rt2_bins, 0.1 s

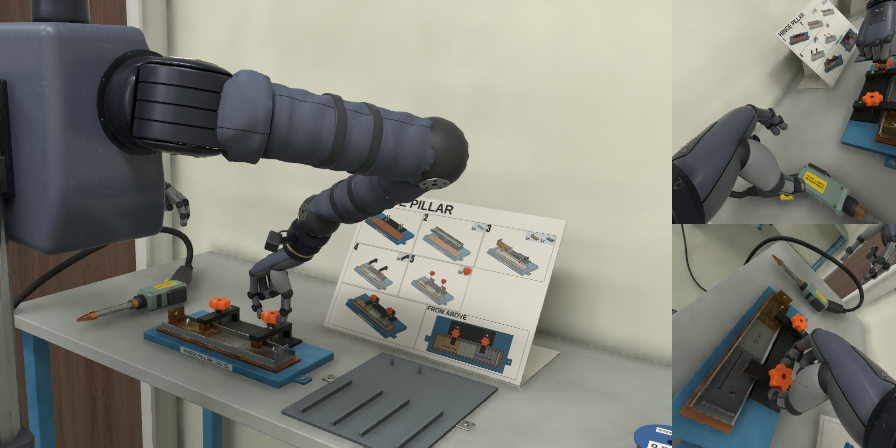R 419 -9 72, 3 -2 -100, -8 100 -2, 23, tips 15 20 124, 15 71 125, 7 45 62, -10 43 56, -22 42 51. L 448 348 169, 10 -27 -96, -78 57 -24, 74, tips 15 -2 125, 23 -91 125, 7 -91 125, -10 -40 66, -22 -39 59. Base. Camera -451 -894 535, 74 63 -23, 65 -76 3

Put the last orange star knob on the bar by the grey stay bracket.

0 128 128 128 128 128 128 172 128 124 128 128 133 128 128 128 130 128 128 128 128 127 129 128 128 128 128 128 128 58 128 128 128 128 128 128 128 128 128 128 128 128 128 128 128 128 128 128
